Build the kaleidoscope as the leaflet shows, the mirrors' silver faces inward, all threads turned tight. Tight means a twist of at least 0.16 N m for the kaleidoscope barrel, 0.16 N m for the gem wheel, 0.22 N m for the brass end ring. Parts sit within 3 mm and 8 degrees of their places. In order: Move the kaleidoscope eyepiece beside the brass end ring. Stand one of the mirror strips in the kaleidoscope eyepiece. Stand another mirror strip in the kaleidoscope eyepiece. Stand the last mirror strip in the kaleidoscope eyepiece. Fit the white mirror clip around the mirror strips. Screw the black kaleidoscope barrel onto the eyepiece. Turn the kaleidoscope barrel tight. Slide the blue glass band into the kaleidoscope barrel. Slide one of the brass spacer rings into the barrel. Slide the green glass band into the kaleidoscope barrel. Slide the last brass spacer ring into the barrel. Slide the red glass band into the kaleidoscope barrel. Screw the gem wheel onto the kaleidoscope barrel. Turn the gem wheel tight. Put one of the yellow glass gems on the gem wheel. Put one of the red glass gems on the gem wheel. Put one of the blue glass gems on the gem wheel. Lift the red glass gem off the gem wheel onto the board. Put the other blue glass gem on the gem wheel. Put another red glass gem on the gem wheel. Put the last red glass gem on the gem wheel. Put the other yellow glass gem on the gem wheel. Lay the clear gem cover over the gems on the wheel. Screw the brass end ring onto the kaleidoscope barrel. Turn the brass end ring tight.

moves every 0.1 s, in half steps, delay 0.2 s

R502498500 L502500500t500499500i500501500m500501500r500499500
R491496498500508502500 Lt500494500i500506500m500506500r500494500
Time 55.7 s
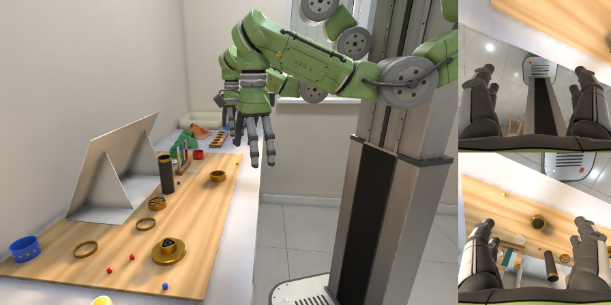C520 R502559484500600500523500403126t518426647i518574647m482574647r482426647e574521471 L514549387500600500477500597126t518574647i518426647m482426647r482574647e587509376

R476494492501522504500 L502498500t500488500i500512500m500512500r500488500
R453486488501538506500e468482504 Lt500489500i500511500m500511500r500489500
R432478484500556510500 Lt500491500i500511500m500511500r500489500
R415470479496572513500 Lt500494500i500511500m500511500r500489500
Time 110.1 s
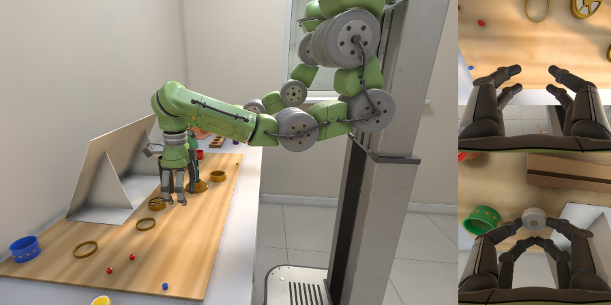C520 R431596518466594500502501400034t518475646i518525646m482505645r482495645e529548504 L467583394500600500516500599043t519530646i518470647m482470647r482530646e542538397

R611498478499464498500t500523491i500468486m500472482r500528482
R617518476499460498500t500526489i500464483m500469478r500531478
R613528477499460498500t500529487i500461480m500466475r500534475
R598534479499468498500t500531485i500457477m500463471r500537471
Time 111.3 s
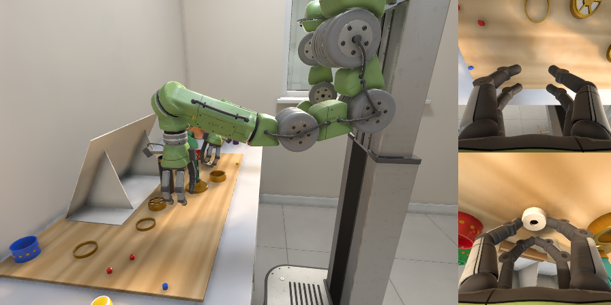C520 R472606509469594484546500411034t518475646i518525646m482505645r482495645e564563499 L467583395500600500516500599043t519530646i518470647m482470647r482530646e542538397

Rt500520493i500473490m500476486r500524486
Rt500516495i500477492m500480489r500520489
R502500499t500505499i500492498m500493497r500507497
Rt500499500i500501500m500501500r500499500
Rt500499500i500501500m500501500r500499500
Rt500498500i500502500m500502500r500498500
Rt500498500i500502500m500502500r500498500
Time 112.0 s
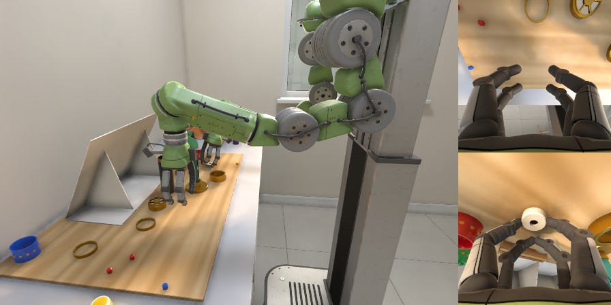C520 R472606509469594484546500411037t518473646i518526646m482507646r482493646e564563499 L467583394500600500516500599043t519530646i518470647m482470647r482530646e542538397

Rt500494500i500505500m500507500r500493500
Rt500489500i500511500m500519501r500481501
Rt500491500m500524501r500476501
Rt500496500
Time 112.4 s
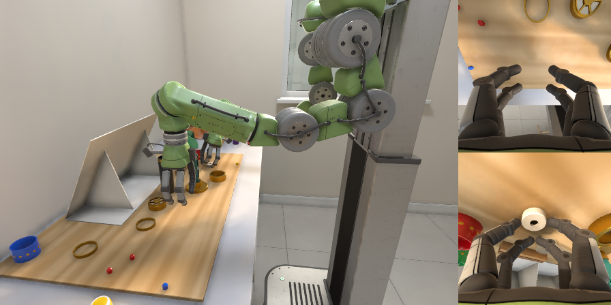C520 R472606509470594484546500411046t518468646i518530646m482512646r482488646e564563499 L467583394500600500516500599043t519530646i518470647m482470647r482530646e542538397

Rt500501500i500501500
Rt500503500i500498500
Rt500504500i500496500
Rm500501500r500499500
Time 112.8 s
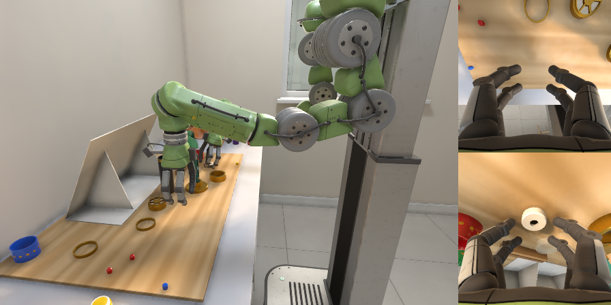C520 R472606509469594484546500411058t518463646i518537646m482533647r482467647e564563499 L467583394500600500516500599043t519530646i518470647m482470647r482530646e542538397

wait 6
R502494499
R503482501
R503470501502498499500t500503500i500498500m500497500r500503500
R503466501506494494500i500495499m500495499r500505499e477494505
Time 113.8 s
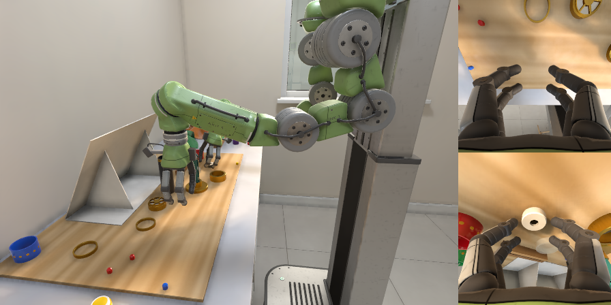C520 R472605509469594484546500411052t518466647i518534646m482534647r482466647e564562499 L467583394500600500516500599043t519530646i518470647m482470647r482530646e542538397

R504464502512488485500t500514497i500480496m500480495r500520495
R507460503517478475500t500502500i500497500m500498500r500502500
R508458505522470467500t500510497i500487497m500487497r500513497
R509468506521472470500t500495501i500507502m500508502r500492502
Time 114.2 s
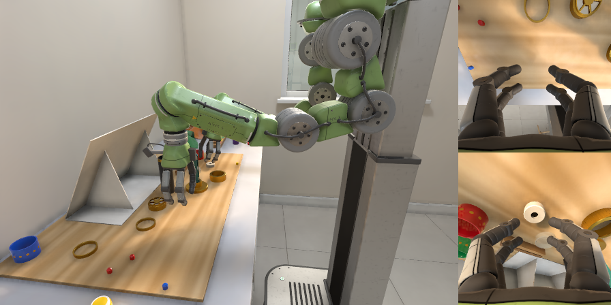C520 R473598509478597488552502415032t518475645i518523644m482522644r482478644e557559500 L467582394500600500516500599043t519530646i518470647m482470647r482530646e542538397

R508482505516478476500
R507502503509486485500t500494502m500509502
R506516501
R504514500
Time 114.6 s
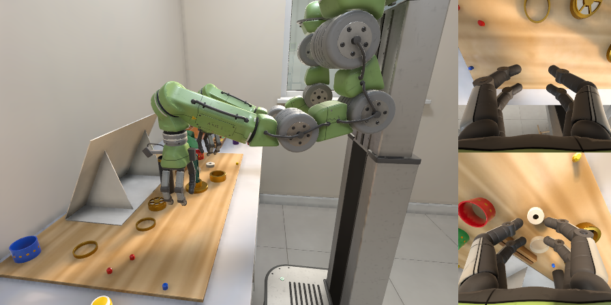C520 R475593510499600499567500426040t518471646i518527646m482527646r482473646e549553500 L467583394500600500516500599043t519530646i518470647m482470647r482530646e542538397

hold
hold
hold
hold
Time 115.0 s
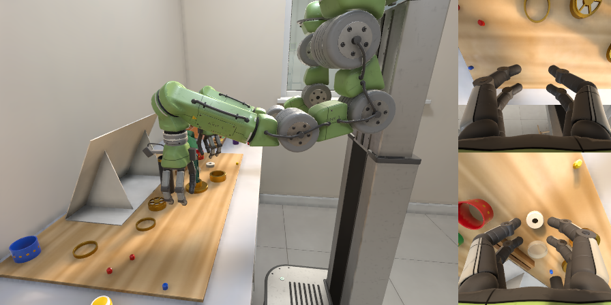C520 R475595511500600500568500427042t518471647i518529646m482529646r482471646e549553500 L467583394500600500516500599043t519530646i518470647m482470647r482530646e542538397

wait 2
R503512501
R503526501
R502534499
R502536499
R504532500
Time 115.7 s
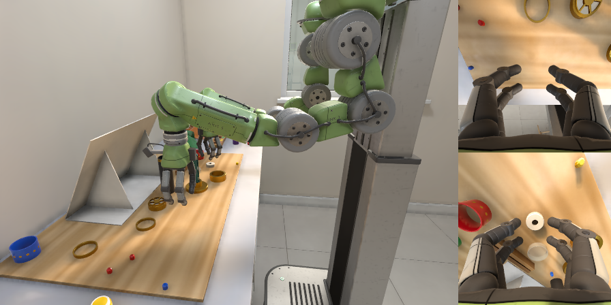C520 R475599511500600500568500427042t518471647i518529646m482529646r482471646e550556499 L467583394500600500516500599043t519530646i518470647m482470647r482530646e542538397

R503524501t500503500i500498500m500498500r500502500
R502520499t500505500i500495500m500492500r500508500
R502518499t500505500m500490500r500510500
Rt500505500i500495500m500495500r500504500
